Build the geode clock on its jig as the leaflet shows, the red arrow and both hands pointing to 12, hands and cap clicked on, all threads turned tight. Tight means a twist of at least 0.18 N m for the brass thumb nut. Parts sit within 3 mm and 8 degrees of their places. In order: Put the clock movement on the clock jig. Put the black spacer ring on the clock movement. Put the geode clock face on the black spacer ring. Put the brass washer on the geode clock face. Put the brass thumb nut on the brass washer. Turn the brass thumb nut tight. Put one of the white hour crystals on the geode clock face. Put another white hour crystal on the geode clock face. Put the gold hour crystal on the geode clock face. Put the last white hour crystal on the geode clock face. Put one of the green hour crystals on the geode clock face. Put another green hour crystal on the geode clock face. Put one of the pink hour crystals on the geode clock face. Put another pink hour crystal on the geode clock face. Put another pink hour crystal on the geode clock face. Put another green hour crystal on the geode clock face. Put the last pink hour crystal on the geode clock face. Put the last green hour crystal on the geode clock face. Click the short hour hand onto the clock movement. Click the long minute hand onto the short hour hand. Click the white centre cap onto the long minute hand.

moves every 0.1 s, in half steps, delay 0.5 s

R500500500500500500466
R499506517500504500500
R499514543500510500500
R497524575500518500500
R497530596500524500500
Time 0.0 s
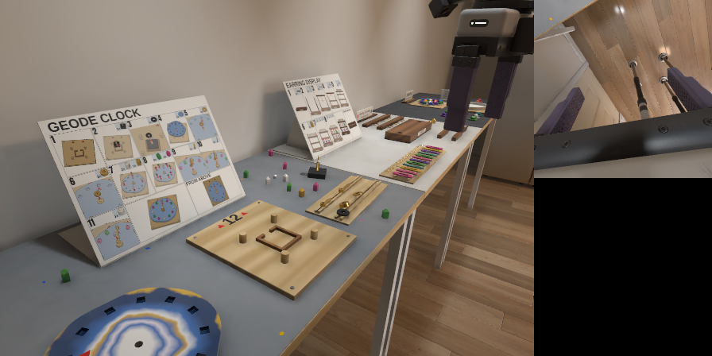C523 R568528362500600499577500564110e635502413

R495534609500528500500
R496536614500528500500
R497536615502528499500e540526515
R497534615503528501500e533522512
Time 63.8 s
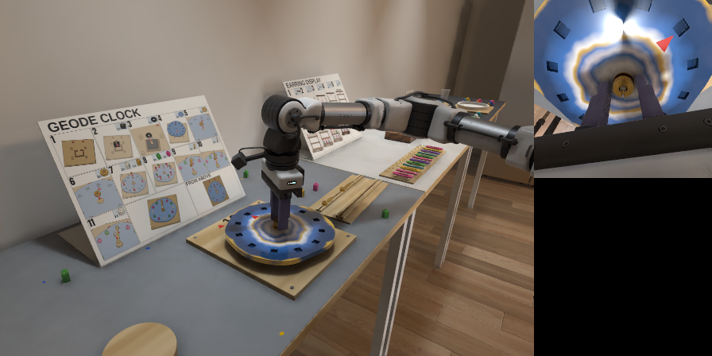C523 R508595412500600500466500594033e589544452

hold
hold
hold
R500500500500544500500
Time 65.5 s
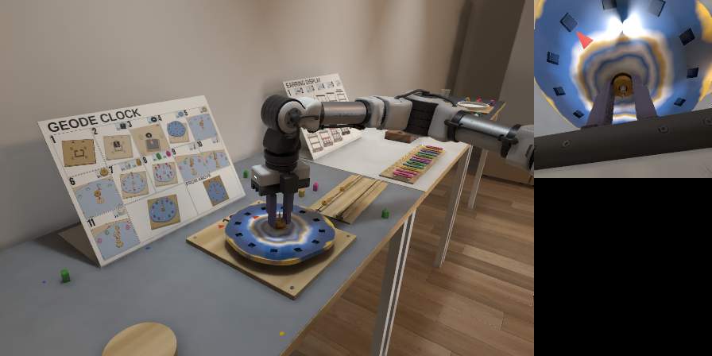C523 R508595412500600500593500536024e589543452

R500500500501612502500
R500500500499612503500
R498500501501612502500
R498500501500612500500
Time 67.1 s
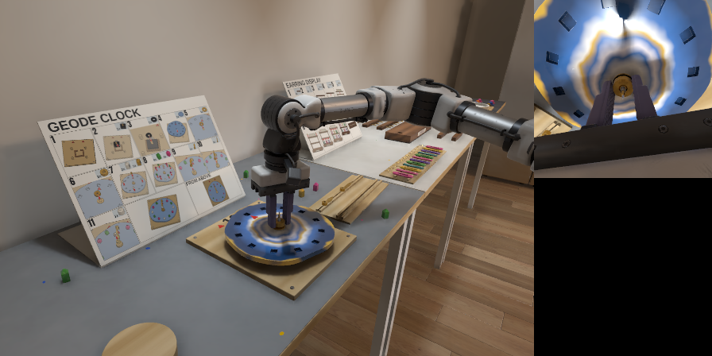C523 R508595411500600500407500464024e589536452

R500500500500568500509
R500500500500528500500
hold
R500500500501492502500
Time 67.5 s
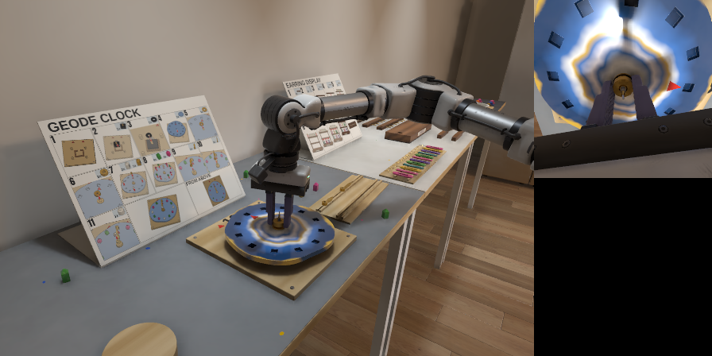C523 R508596412500600500413500549024e590534451

R500500500500456500500
R500500500500416500500
R500500500500392500500
R500500500500388500500
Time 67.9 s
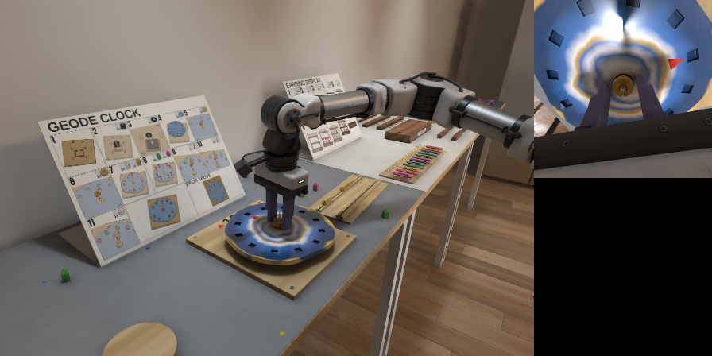C523 R508596412500600500432500573034e590532451

R500500500502388499500
R500500500502388499500e496516500
R500500500500388500500
R500500500499388498500
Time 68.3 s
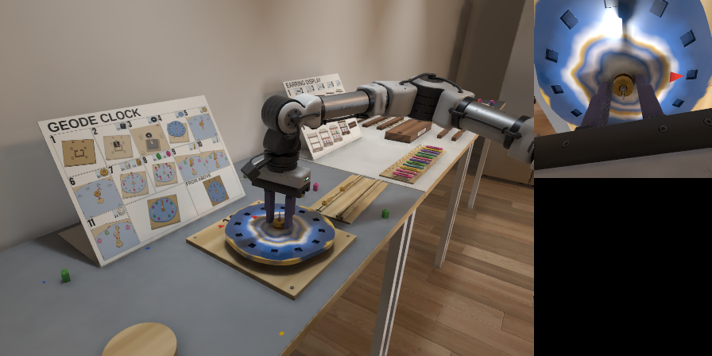C523 R508596412500600500409500542033e590533451

R501500502502388499500
R500500500502388499500
R500500500500388500500
R500500500500388500500
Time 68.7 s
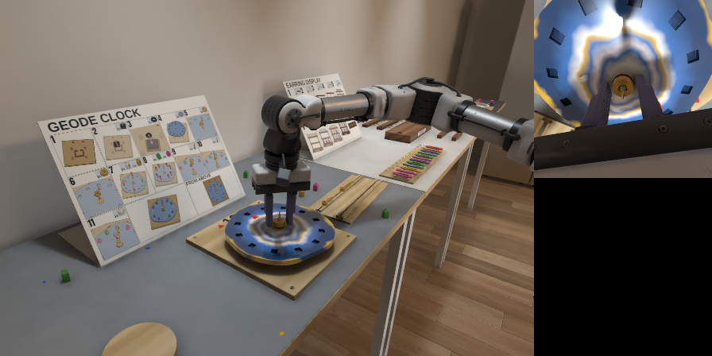C523 R508595411500600500406500466033e589536451

R500502500500388500500
R500500500500388500500
R500500500500388500500e498514501
R500500500502386499500
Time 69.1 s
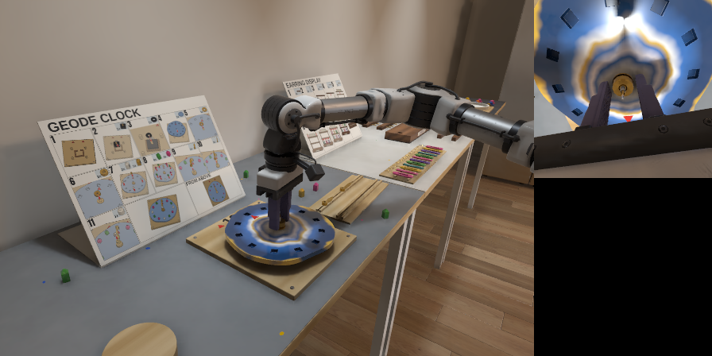C523 R508595412500600500457500410033e589538452

R500500500502386499500
R500500500502388499500
R500500500499388498500
R500500500499388498500
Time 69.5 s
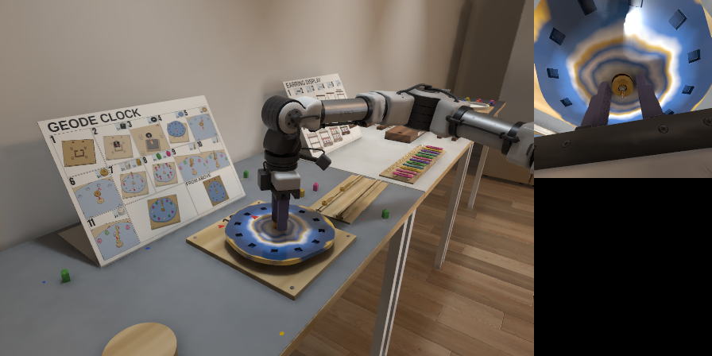C523 R508595412500600500542500409033e589540452

R498500501500388500500
R500500500500388500500
R500500500500388500500
R500500500502388499500e497512499
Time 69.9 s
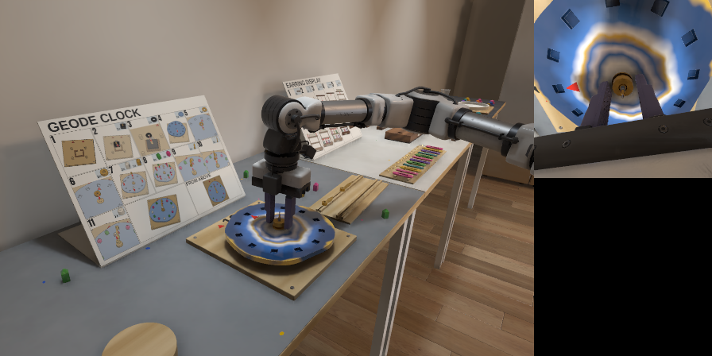C523 R508596412500600500594500466033e589542452

R500500500502388499500
R500500500500388500500
R500500500500388500500
R500500500502388499500
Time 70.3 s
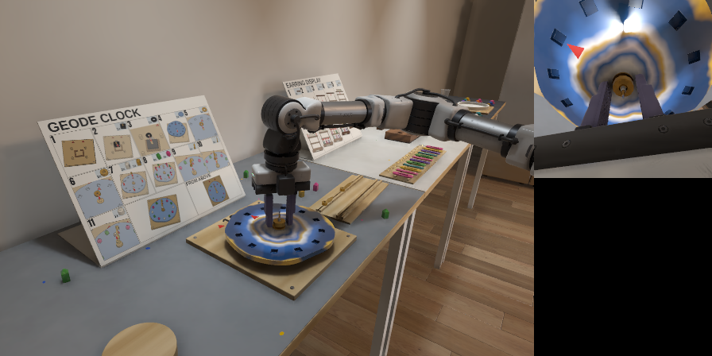C523 R508596412500600500594500534033e589542452

R500500500502388499500
R500500500502394499500
R501500502500430500500
R500500500
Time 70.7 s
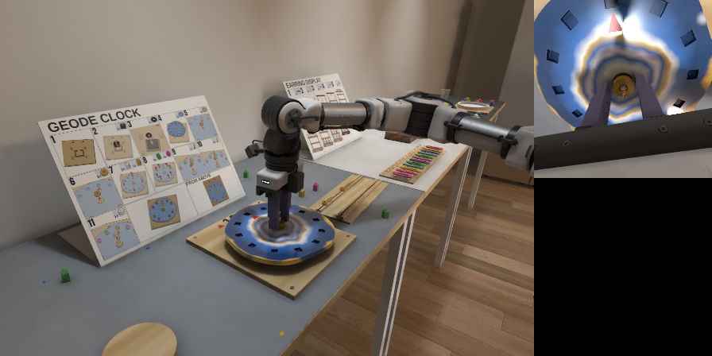C523 R508595412500600500534500594033e589544452

hold
R500500500500500500479
hold
hold
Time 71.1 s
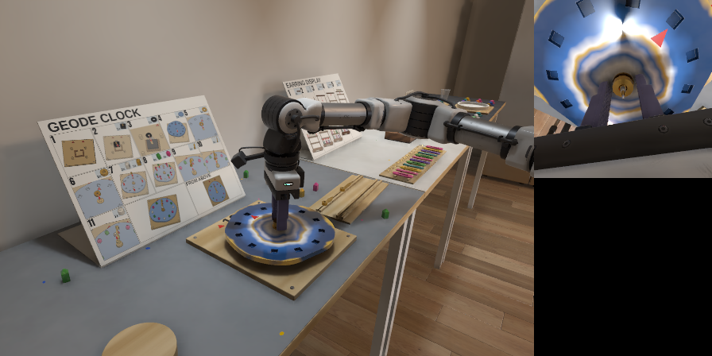C523 R508595412500600500470500595033e589544452

hold
hold
hold
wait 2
R500500500500544500500
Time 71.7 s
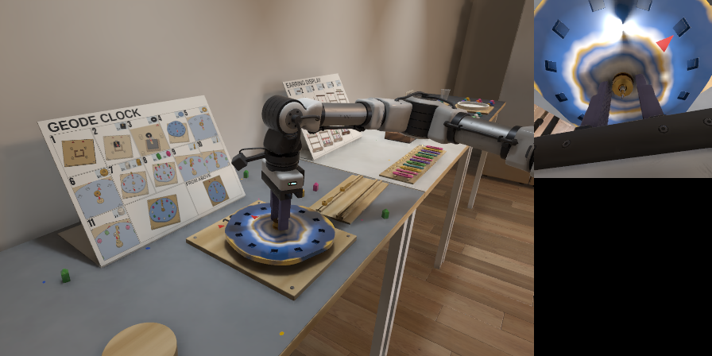C523 R508596412500600500465500594033e589544452

R500500500500588500500
R500500500500612500500e496502498
R500500500500612500500
R500500500498612501500
R500500500498612501500
